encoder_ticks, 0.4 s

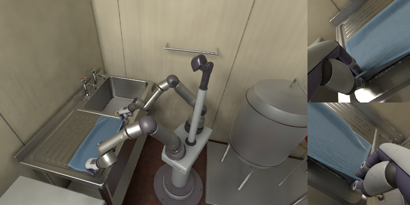R joints -48 51 102 -90 28 102, 496 223 914, 8 4 -100, 92 37 9, 0, tips 16 43 138, 23 56 138, 5 55 138, -12 53 134. L joints 54 10 100 35 22 -66, 329 644 913, 9 4 -100, -92 -38 -10, 0, tips 17 -44 137, 23 -58 139, 5 -55 137, -12 -53 134. Camera -305 881 1953, 46 -62 -64, -80 -60 1
1504,2624,3205,1024,2366,3206,0,16,43,138,23,56,138,5,55,138,-12,53,134,2658,2161,3187,2442,2296,1302,0,17,-44,137,23,-58,139,5,-55,137,-12,-53,134

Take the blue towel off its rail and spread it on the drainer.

1503,2623,3204,1034,2366,3198,0,20,76,123,21,36,129,5,46,133,-12,54,134,2659,2161,3190,2440,2298,1303,0,20,-75,123,21,-38,130,5,-48,133,-12,-53,134
